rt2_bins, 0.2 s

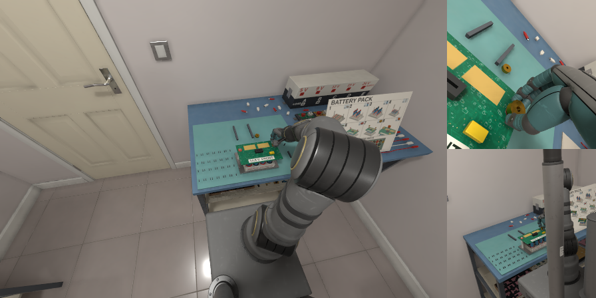R 414 -172 105, 0 0 -100, 100 -6 0, 16, tips 12 25 104, 18 53 106, 3 55 105. Base. Camera 13 146 651, 60 -11 -80, -18 -98 0

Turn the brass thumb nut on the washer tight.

0 128 128 128 127 129 94 250 128 128 128 128 128 128 128 128 128 128 128 128
